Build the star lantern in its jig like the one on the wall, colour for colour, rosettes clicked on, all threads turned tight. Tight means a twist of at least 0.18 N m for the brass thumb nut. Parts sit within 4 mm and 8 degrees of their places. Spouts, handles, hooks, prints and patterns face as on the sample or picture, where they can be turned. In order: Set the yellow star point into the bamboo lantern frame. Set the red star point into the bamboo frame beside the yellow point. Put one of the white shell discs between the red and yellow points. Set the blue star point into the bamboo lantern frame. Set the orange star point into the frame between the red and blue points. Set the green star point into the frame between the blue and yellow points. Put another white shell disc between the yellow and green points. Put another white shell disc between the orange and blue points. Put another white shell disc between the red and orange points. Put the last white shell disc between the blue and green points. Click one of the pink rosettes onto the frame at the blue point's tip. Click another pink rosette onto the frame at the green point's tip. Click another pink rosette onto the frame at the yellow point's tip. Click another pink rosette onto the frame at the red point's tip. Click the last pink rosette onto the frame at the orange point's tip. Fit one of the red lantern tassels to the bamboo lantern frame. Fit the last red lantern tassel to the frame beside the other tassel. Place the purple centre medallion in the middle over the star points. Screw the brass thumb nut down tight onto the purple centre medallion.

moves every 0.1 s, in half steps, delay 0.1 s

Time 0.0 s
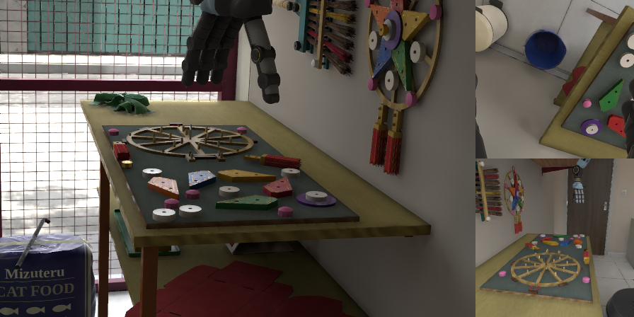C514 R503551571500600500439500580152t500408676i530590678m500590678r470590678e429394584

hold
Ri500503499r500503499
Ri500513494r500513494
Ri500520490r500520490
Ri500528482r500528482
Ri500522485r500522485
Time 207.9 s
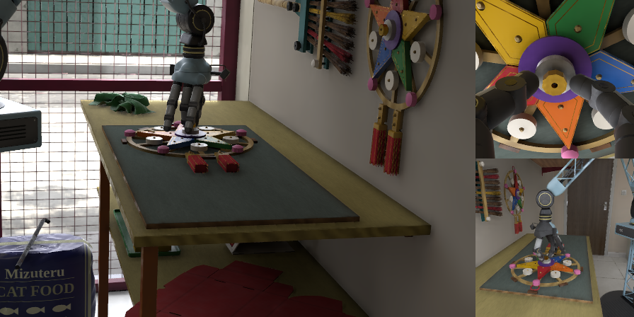C514 R476613785500600500477500403031t500472676i530615665m500526678r470612667e402469738

R501496498500426500500i500506495r500511491
R501498498500408500500i500505496r500507494
R500500500500400500500i500505496
R499500502500398500500i500505496r500502498
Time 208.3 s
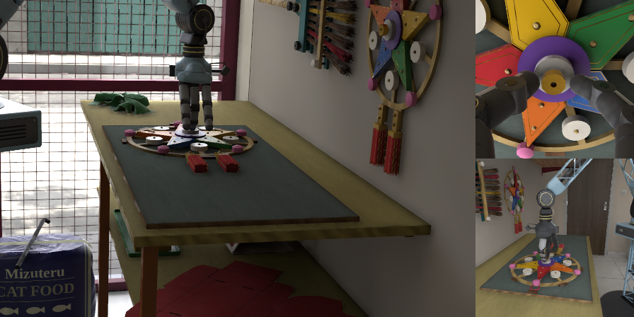C514 R476613785501600500536500407031t500472676i530621661m500526678r470623658e408467732

R500500500500398500500i500504496
R500500500502398501500
R500500500502398501500
R503498499500398500500
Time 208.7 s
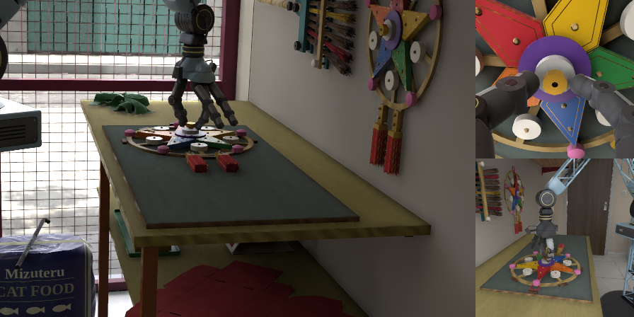C514 R476613785501600501589500454031t500472676i530624657m500526678r470624657e414465725

R500498500500396500500
R500498500499396502500
R500500500499398502500
R502500501500398500500
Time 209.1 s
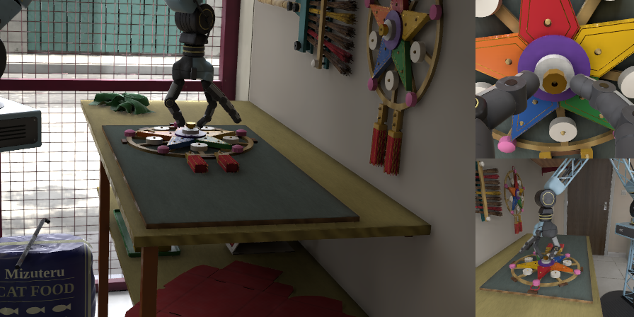C514 R476612785500600500597500526031t500472676i530625657m500526678r470624657e421466719

R500500500500398500500
R498500499500398500500e541506464
R500500500499398502500
R500500500501398503500
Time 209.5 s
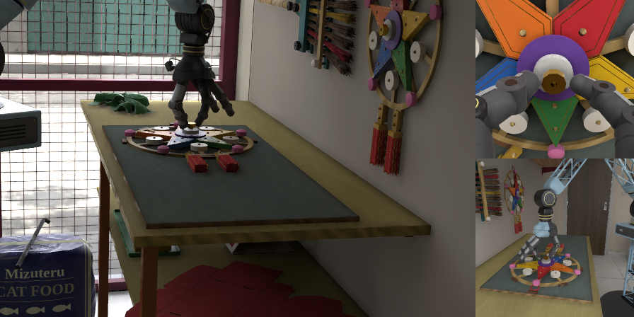C514 R476612785500600500555500584031t500472676i530625657m500526678r470624657e429467713

R500500500502398501500
R498500499500398500500
R498500499500398500500
R500502500500398500500
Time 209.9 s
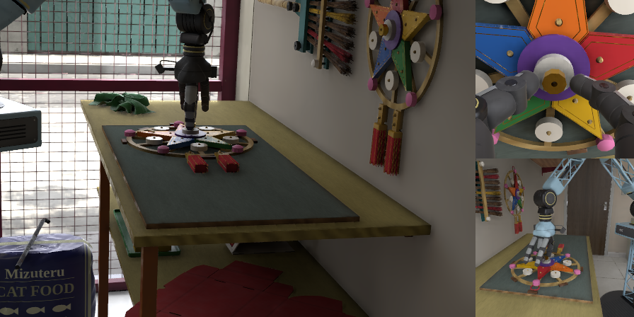C514 R476612785500600500485500599031t500472676i530625657m500526678r470624657e436469706

R500502500500398500500
R500500500500398500500
R500500500500398500500
R501500498499398502500
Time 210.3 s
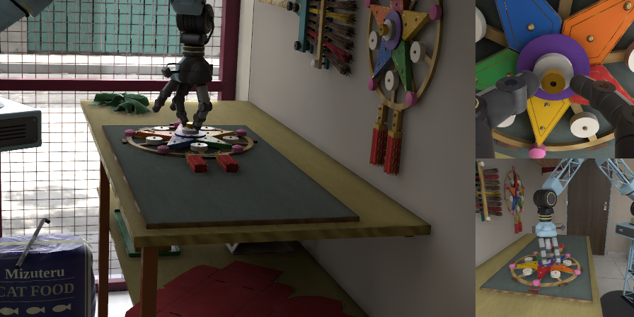C514 R476612785500600500423500564031t500472676i530625657m500526678r470624657e443472700

R500500500500398500500
R500500500500398500500e540528466
R498500499500398500500
R500500500500400500500
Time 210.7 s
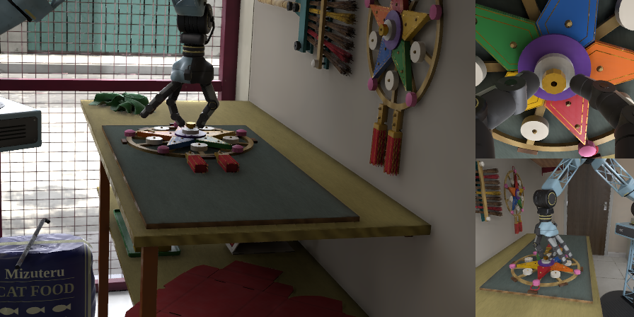C514 R476612785500600500400500497031t500472676i530625657m500526678r470624657e451477693

R500500500500406500500
R498500499500420500500
R501500498500438500500
R500500500500466500500
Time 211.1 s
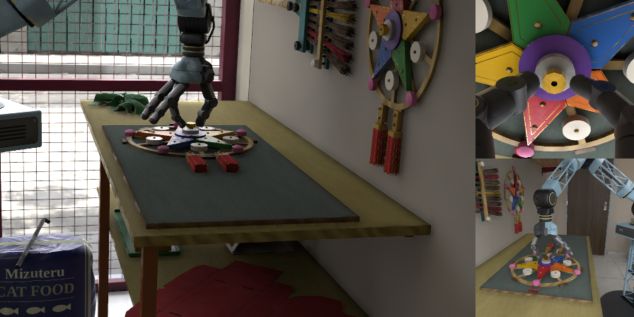C514 R476612785500600500418500443031t500472676i530625657m500526678r470624657e456482689

hold
hold
hold
R500502500500510500500
R498502499500518500500t500502500m500497500
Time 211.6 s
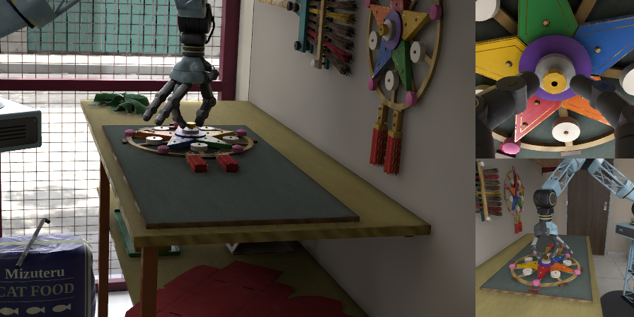C514 R476612785500600500421500439031t500472676i530625657m500526678r470624657e457482689

R498500499500516500500t500505500m500494500
Rt500505500
Rt500505500m500495500
Rt500503499i500499501m500494498r500500501
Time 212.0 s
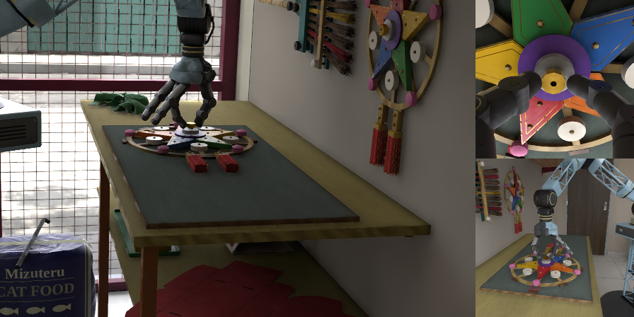C514 R476612785500600500416500446023t500475676i530625657m500521678r470624657e456481689

Rt500511495i500495505m500482492r500496504
R500500500500504500500t500519492i500493506m500471486r500493506
R500502500500526500500i500493506r500493506
R500502500500550500500t500520491i500492506m500470485r500492506
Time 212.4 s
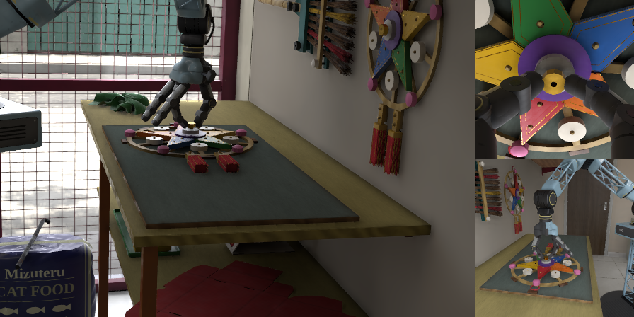C514 R476613785500600500415500448018t500477675i530620661m500519677r470620661e455481690

R500502500500574500500t500521491i500492506m500468484r500492506e480484519
R500502500500590500500t500522490i500492506m500466483r500492506
R500502500500600500500t500523490i500492505m500465482r500492505
R500502500500602500500i500492505r500492505
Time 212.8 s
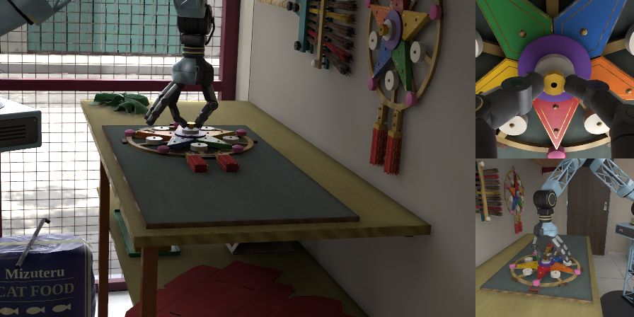C514 R476613785500600500400500500017t500478675i530611668m500518677r470611668e450477695

R500500500500602500500i500493504r500492505
R500500500500602500500i500493504r500492505
R500500500500602500500
R500502500500602500500i500495503r500497501
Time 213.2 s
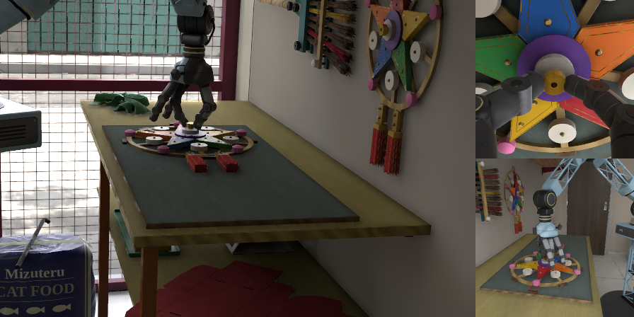C514 R476613785500600500425500566017t500478675i530602673m500519677r470602674e442472701

R500500500500604500500
R500500500500606500500i500497501r500499500e466486531
R498500499500606500500i500499500r500497501
R500502500500606500500i500499500r500496502
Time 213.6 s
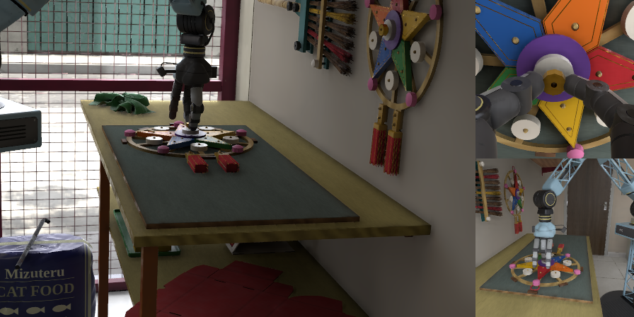C514 R476613785500600501490499599017t500478675i530598675m500519677r470599674e435469707

R500502500500606500500i500498501r500496502
R500500500500606500500
R500502500500606500500
R500502500498606499500
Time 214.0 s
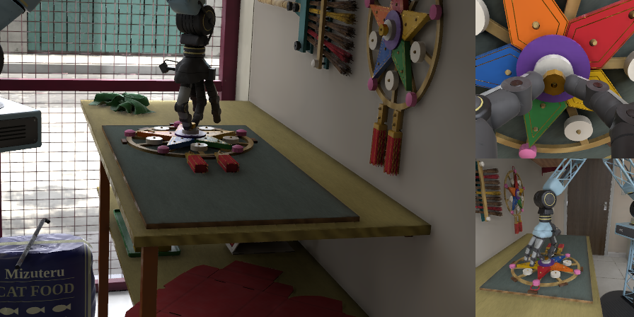C514 R476613785500600501561499580017t500478675i530596676m500519677r470595676e427466714

R500500500500606500500
R500502500500606500500e470498528
R498502499500604500500
R500502500499604502500
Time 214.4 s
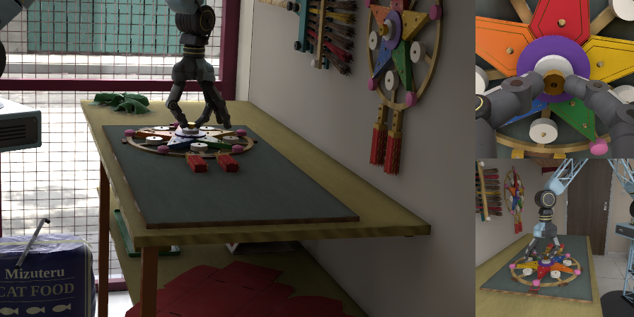C514 R476613785500600501599499517017t500478675i530596676m500519677r470595676e420466720

R500502500500606500500
R500502500500606500500
R500502500500606500500
R500502500500606500500
